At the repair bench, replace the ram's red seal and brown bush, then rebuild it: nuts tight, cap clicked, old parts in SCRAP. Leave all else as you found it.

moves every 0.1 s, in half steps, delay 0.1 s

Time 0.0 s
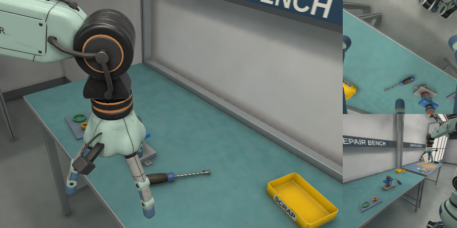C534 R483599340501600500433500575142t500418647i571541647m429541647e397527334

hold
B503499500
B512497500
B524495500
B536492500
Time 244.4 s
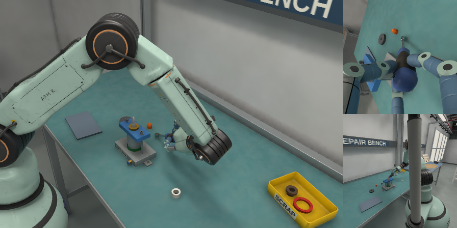C534 R511654443466550580520587454023t500487642i521508645m479507645e474558399

R500496500i474490486
R500484500
R500468500
R499446498501498497500
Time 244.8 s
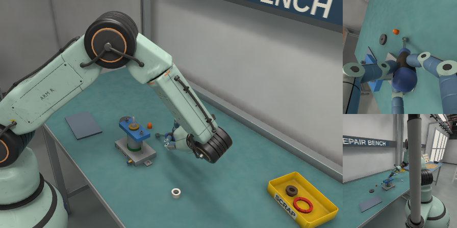C534 R511651443466550580520587454022t500487642i521507645m479507645e474557399

R496426500502494490500
R487412502505484473500i474491486
R480406505507472456500
R479418506510462444500
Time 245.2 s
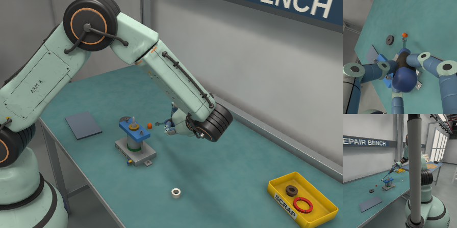C534 R510635443467554578537583458022t500487642i521508645m479507645e465548399

R479438506510458439500
R480454505509454437500
R482464504508452440500
R483468506507450441500m527492486
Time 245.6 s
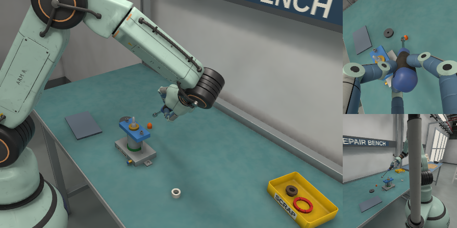C534 R505622444470563571580557482022t500488642i521508645m479507645e451538401

R483472506506448444500
R484476503506446444500
R484478503507444445500
R485480505505442446500
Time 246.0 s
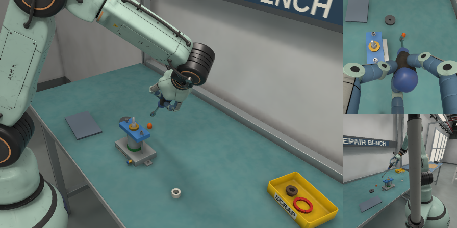C534 R502617445473572564596523515022t500488642i521508645m479507645e441533403

R485482505504442449500i473491486
R485482505503442452500
R487484504501440453500
R487484504502436454500i473491485
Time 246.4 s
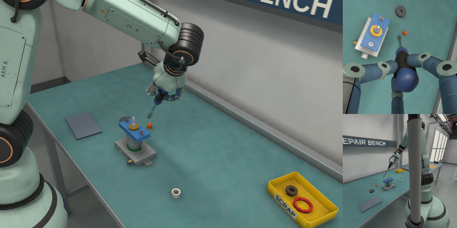C534 R498613446477581554579483559022t500488642i521508645m479507645e433530404

R485484505500434455500
R485484505499434458500
R484484503498434461500t500508496
R487484504497432462500
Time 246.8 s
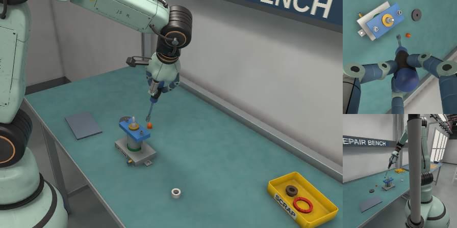C534 R495611447481587545539465585022t500488642i521508645m479507645e426528404

R487486504497430463500
R485484505497430466500
R484484503494430470500m528493486
R485484505493428472500
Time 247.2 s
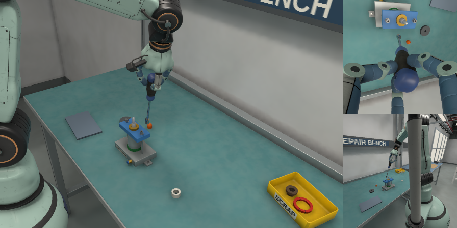C534 R492607448487594532474465590022t500488642i521508645m479507645e420527404

R485486505494428474500i473492485m528493485
R485484505492426475500
R482482504491426478500
R481482507490426480500
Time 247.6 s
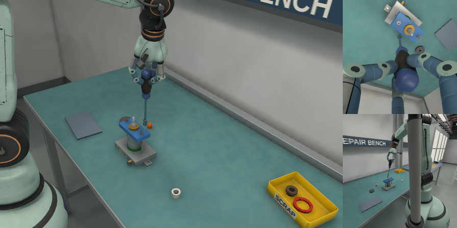C534 R489604448491597522430478568022t500488642i521508645m479507645e416526403

R481482507489426483500
R480482505488424484500i472492485
R479482506488424486500
R477486507488428490500
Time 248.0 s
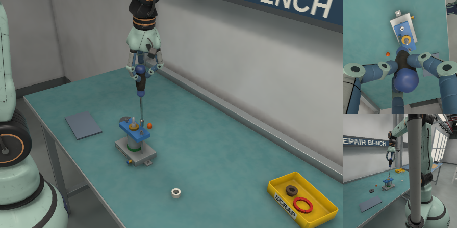C534 R485601449496599509402494521022t500488642i521508645m479507645e412525402

R479490506488438493500t500507496m529493485
R487494504494464496500
R495498503497488499500
hold
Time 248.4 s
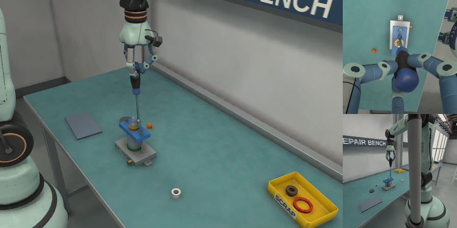C534 R481598450500600501403501477022t500488642i521509645m479507645e410525400

hold
R493506486506500495500
R484514472510500488500i472492484
R479516466511500486500
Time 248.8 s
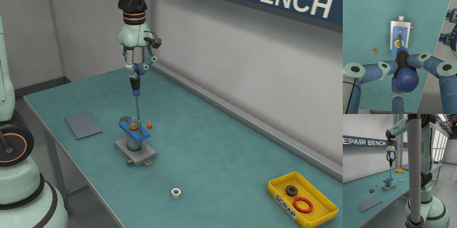C534 R480600449503600503403504477022t500488642i521509645m479507645e408525399

R480514469511500486500
R489508483
R497502495t500506497
hold
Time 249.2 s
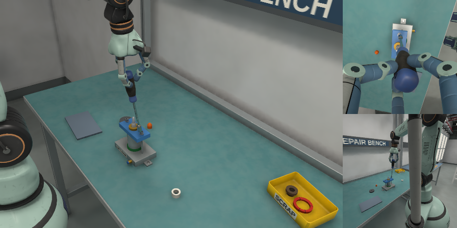C534 R477602444511599509403513478022t500488642i520509645m479507645e398524393

Rm530494484
hold
R500500500
R503502501m529494485
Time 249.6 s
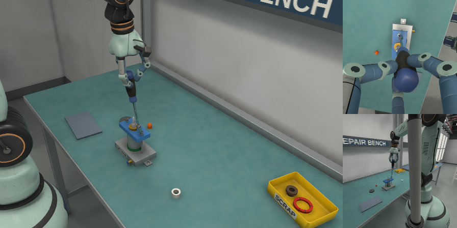C534 R477602444511599509403512478022t500488642i521509645m479507645e398524393

R503504501
R500504500
R498506501
R500510500
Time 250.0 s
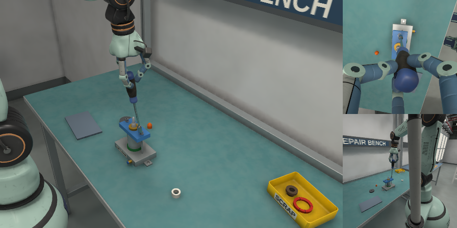C534 R478603444511599509403512478022t500488642i521509645m479507645e398524393

R500510500
Ri472492485
hold
hold
R504506498504532503500t500505498
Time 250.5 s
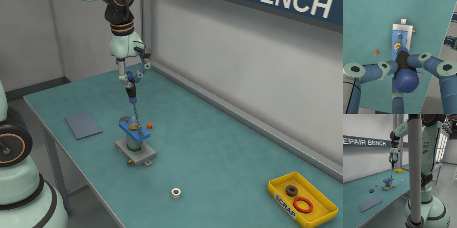C534 R477603444511599509403513478022t500488642i520508645m479507645e398524393

R504504496510566506500
R504504494511578508500
R501504493511578508500
R497504495511578508500
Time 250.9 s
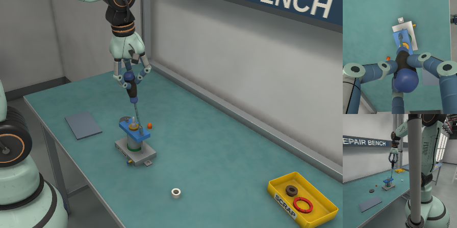C534 R478603443510599510402509516022t500488642i520508645m479507645e398524393

R496504493511580508500
R497504495511578508500
R496504496511578508500i471492484
R494502496511578508500
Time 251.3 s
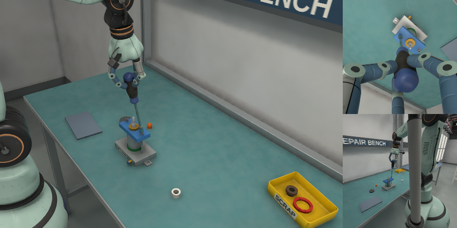C534 R477604442511599513432498573022t500488642i521508645m479507645e396525393

R492502497510578506500
R496502500509578509500
R496500502509578509500
R497500504509578509500
